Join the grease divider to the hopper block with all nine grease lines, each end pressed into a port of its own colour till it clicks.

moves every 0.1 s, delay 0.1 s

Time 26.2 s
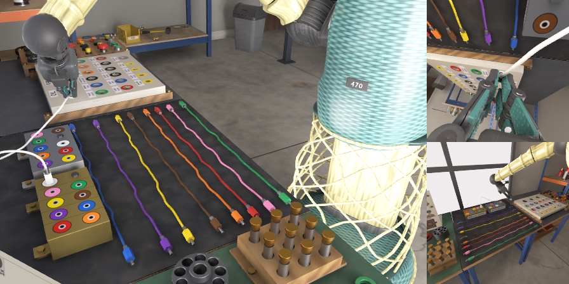C531 R404593482490578562401500484008e469494537

R498475486487513499500e497501515
R498476487487513499500e499500514
R499478487487513500500e500499513
R500481487487513501500e499500514
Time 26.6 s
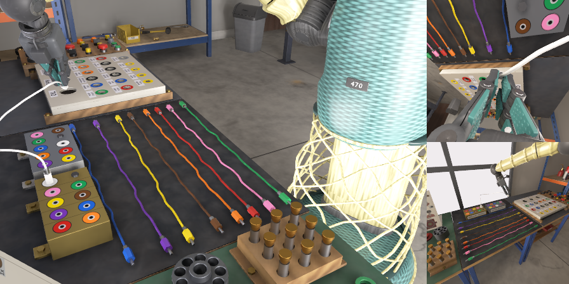C531 R403584477501588548400500501008e469495541

R501484487487513501500
R502488487487513502500
R502491487487513502500
R503493487487513503500
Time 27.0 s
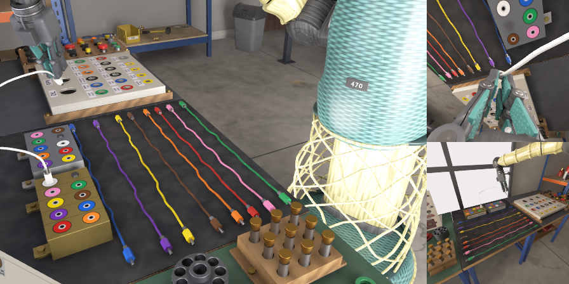C531 R403577470506596527403500523008e469494549

R503496487487513504500
R504498487487513504500
R505499487487513505500
R505499487488513506500e502500522
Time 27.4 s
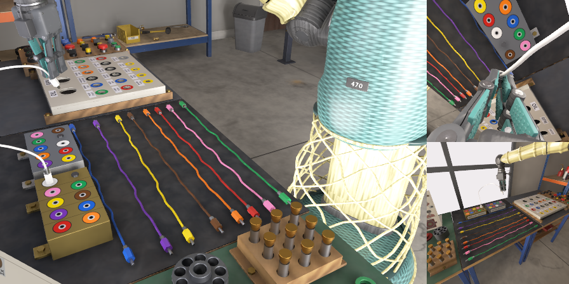C531 R405577465504600508409500542008e470493557

R506499488488512506500
R506499489488512507500
R506500490488513507500
R507500491489513508500
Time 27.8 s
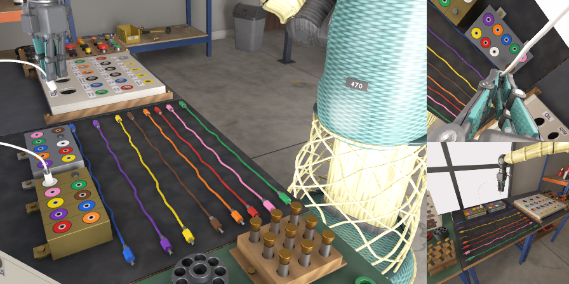C531 R407577460493599491419500559008e472492566

R507501492490513508500
R508502492491514508500
R508505492492515508500
R507512492493515507500e511484493
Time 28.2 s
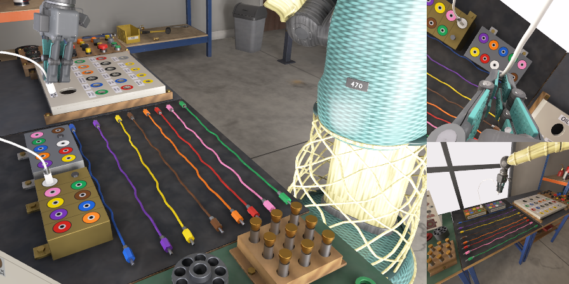C531 R409578457480596481431500573008e475488569

R506523493495516506500e509485483
R504533494497515505500e507487474
R503539496499511503500
R502539498500507501500
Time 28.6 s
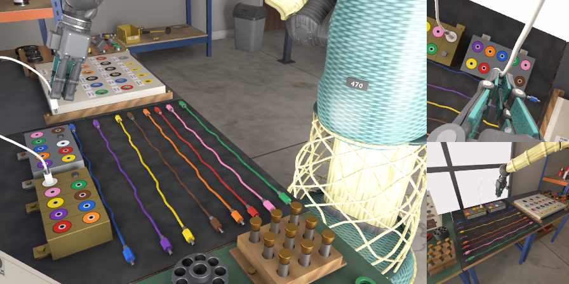C531 R412591454467593481450500587008e480481559

R501533500
R501525500e494507490
R501517500
R501510500
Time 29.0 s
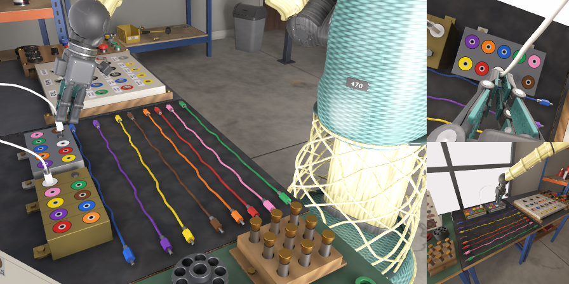C531 R412603454467593482453500588008e478483552

R500504500
hold
hold
hold
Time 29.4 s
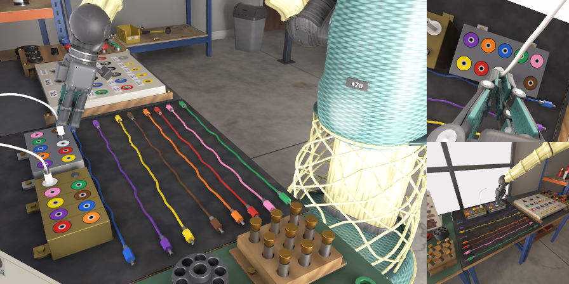C531 R412605454467593482453500588008e477483552

hold
hold
hold
hold
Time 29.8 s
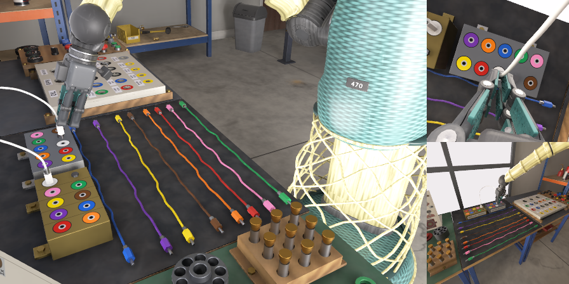C531 R412604454467593482453500588008e477483552

hold
R501499500
hold
hold
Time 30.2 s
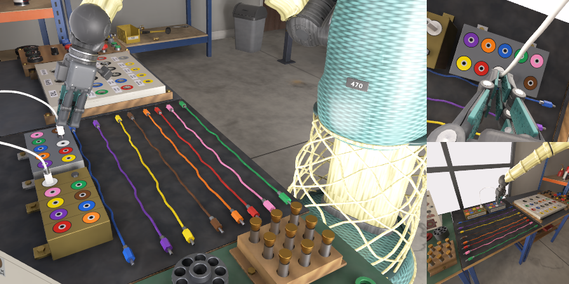C531 R412604454467593482453500588008e477483552

R500503499499501499500
R499506499498502497500
R499507500
R500506500
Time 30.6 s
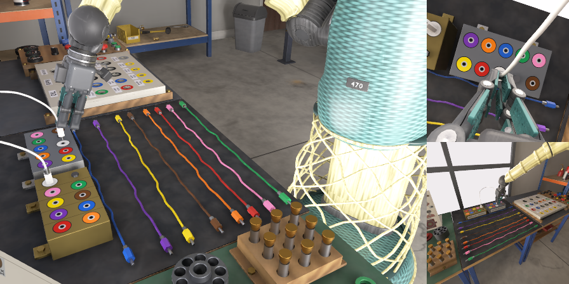C531 R411607454469593481454503589008e476485553

R502506500
R502505499
R500503500
R500501500
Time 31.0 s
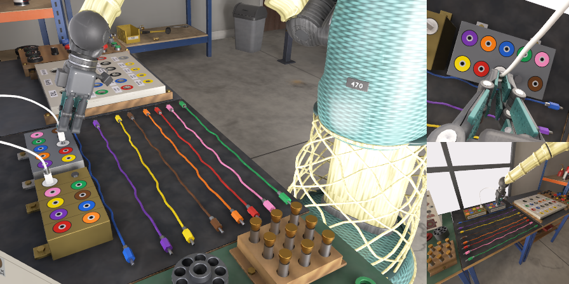C531 R411609454469593481454502589008e476485551

hold
hold
R500504500
R501507500
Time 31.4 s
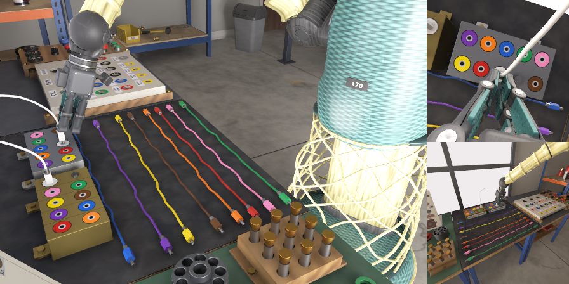C531 R411609454469593481454503589008e475485551

R501509500
R500509500
R500509500
R500509500
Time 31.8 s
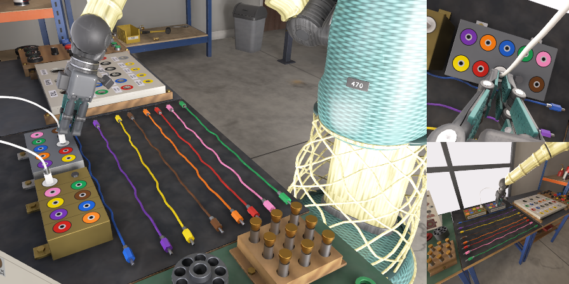C531 R412610454468593481454503589008e476485550

R500510500
R500509500e494507500
R500509500e494507501
hold
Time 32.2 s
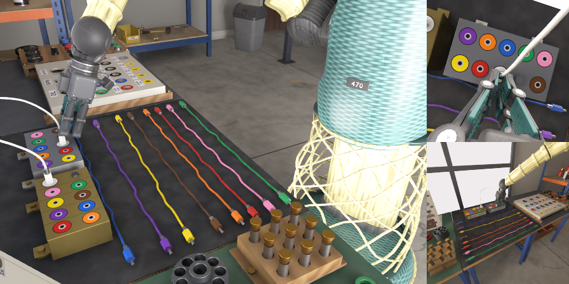C531 R411611454467593481454503589008e475485549

R500511500
hold
hold
R500511500
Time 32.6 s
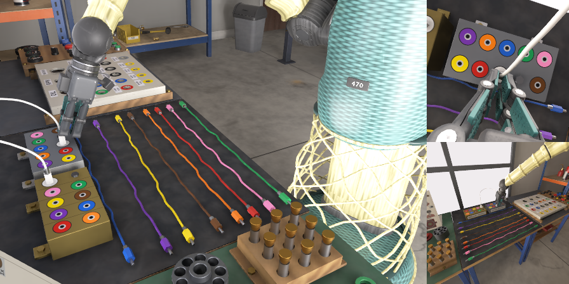C531 R411611454467592480454502589008e475485549

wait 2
R501506500
R501501500
R501499500
R501497499
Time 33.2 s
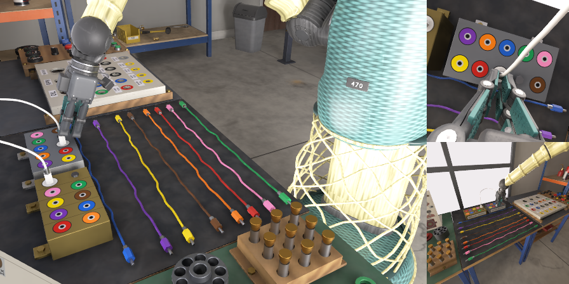C531 R411611454468593481454502589008e475486550

R501497499
hold
hold
R501499500500500500500
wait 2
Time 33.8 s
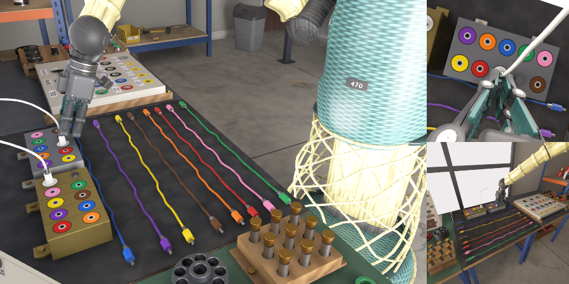C531 R411611454469593482454502589008e475486550

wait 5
R501499500500500500527
hold
hold
hold
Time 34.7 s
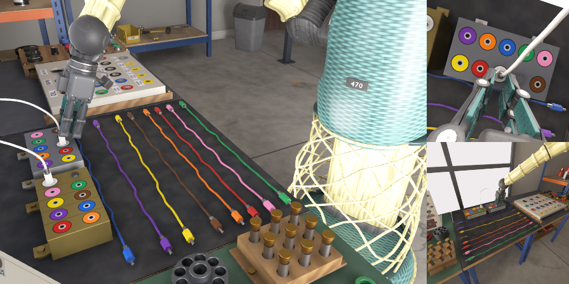C531 R411611454469593482454502589036e475486550

R501498500
R503489501
R506479503500499501500
R510467505e512487518
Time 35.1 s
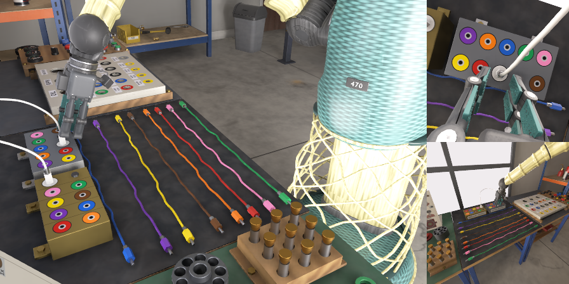C531 R412608454469593482454502589035e477484552

R512460506500498500500e513487525
R511453507500495500500e511491534
R508453509501490499500
R502462511503486497500
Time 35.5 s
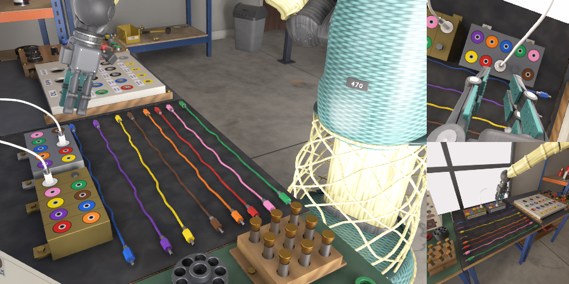C531 R417590457470593480449502586035e481480566

R497474511505484495500
R494487511506484494500
R494494511507484493500
R494497511509485492500e485519502
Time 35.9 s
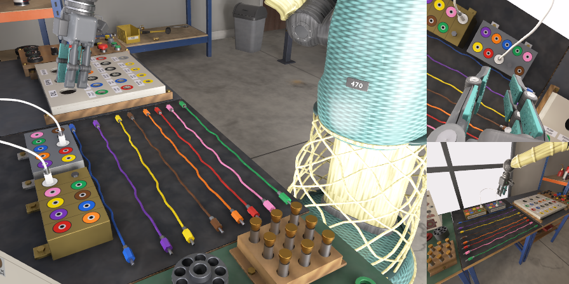C531 R416581461480596480433501574035e479485574

R494498510510486492500
R495499510511486493500
R496499511511486493500
R496499512512487494500
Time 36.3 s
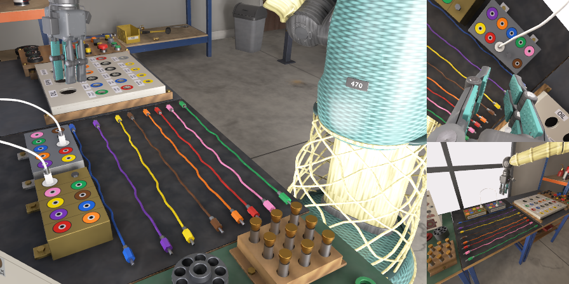C531 R413580467496600493416500555035e473492572

R496500513512487494500
R497500513513486495500
R497501512513486495500e496502482
R498500512513487496500
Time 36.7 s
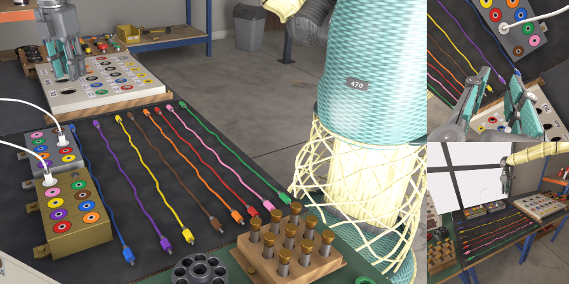C531 R411580473504599511407500537035e471492564

R498501512513487497500
R499501512513487498500
R501503512514486498500
R501506512514486498500
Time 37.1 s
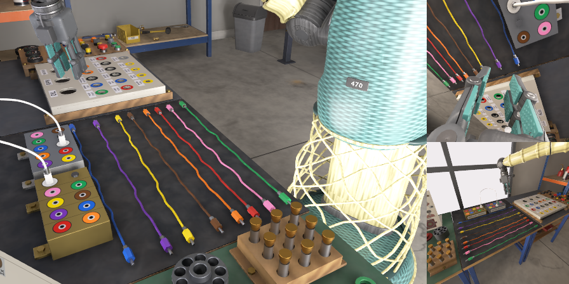C531 R410581478505595530402499517035e471491556

R501508512513487499500
R502510513513487500500e501499486
R503513513514486501500e501499486
R503516511514486501500e501499484
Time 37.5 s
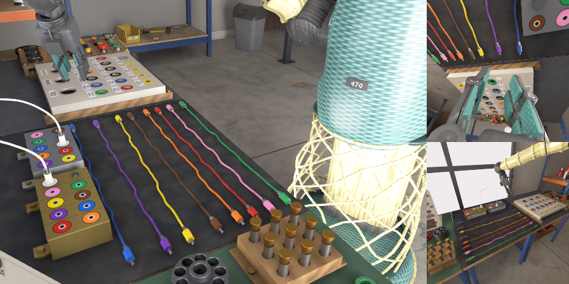C531 R411585484498587549400500497035e471490550

R504518510513487502500
R504521510513487503500
R505523509513487503500
R505527507513487504500e500503477
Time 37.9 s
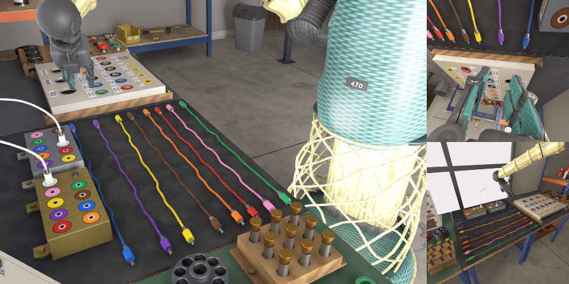C531 R412593488484576564403499477035e472490542

R505529506513488504500e499505474
R506532506514489505500e499507467
R506532504514490506500e499510461
R505530502514493507500e499514459
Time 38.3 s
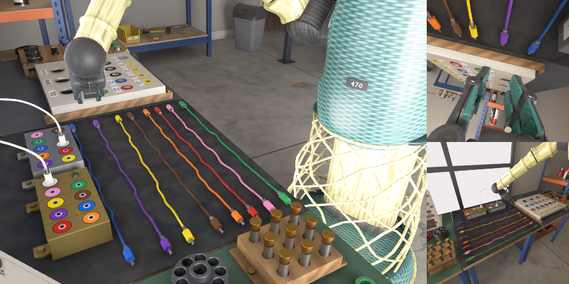C531 R414605491470562572408500462035e472491532

R504526501513495507500
R502523500511498505500
R502518499508499504500
R501512498505500503500
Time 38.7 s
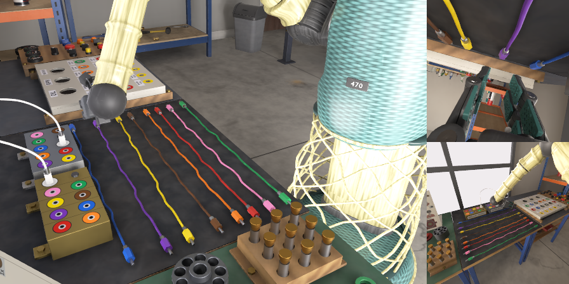C531 R415618492459542581411500454035e472500512

R501507499504500502500
hold
R501501500
hold
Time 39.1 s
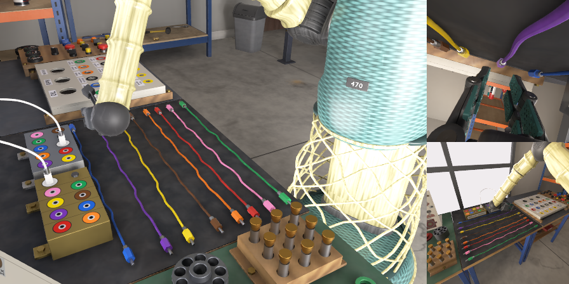C531 R416621491457537582411500454035e472502508

hold
R501503500500502500484e496505502
R501506500500503500500
R500509501500503500500
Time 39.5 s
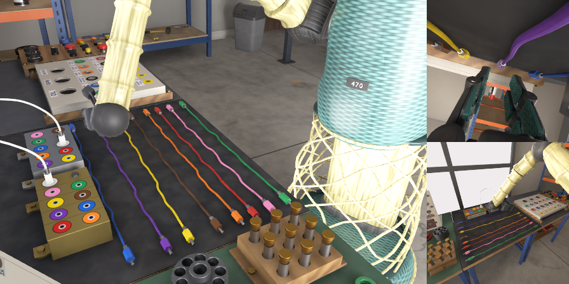C531 R416622491459538583410500456035e471503508

R501510500500503500500
R501508500
R501505500
hold
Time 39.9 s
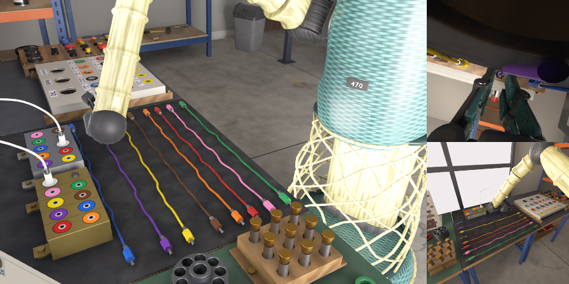C531 R416626491462537584409500459019e470506506

R501501500
hold
hold
R500501500500500500481
hold
